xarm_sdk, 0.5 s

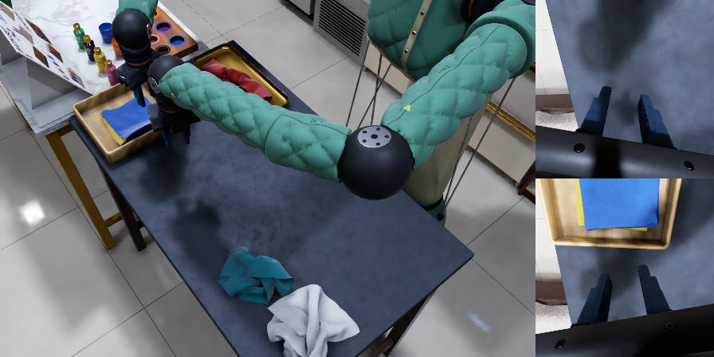R 783 -249 175, 3 2 -100, -93 -37 -4, 33. L 777 -73 173, 5 -2 -100, -98 17 -6, 33. Base. Camera 992 712 1104, -30 -50 -81, -86 51 0
right.set_servo_cartesian([783.0, -248.9, 174.9, -177.9, 0.2, -68.2])
right.set_gripper_position(256)
left.set_servo_cartesian([777.1, -73.3, 173.2, -176.7, -0.5, -99.9])
left.set_gripper_position(258)
base.move(0.0, 0.0, 0.0)

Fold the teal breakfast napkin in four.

right.set_servo_cartesian([796.3, -153.1, 178.9, -180.2, -0.2, -54.1])
left.set_servo_cartesian([790.9, 46.1, 174.0, -180.2, 0.3, -112.8])
base.move(0.0, 0.1, 0.0)
